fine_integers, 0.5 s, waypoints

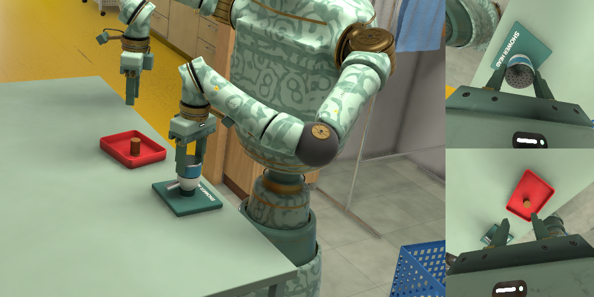R 442 -165 175, 1 0 -100, -71 -71 -1, 46. L 439 70 92, 0 1 -100, 98 18 0, 55. Camera 1251 981 722, -64 -64 -43, -74 67 11
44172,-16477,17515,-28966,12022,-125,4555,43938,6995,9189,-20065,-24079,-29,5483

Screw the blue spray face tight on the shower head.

44155,-16508,17524,-28978,12021,-109,4555,43915,6877,9133,-24419,-19649,-48,4498
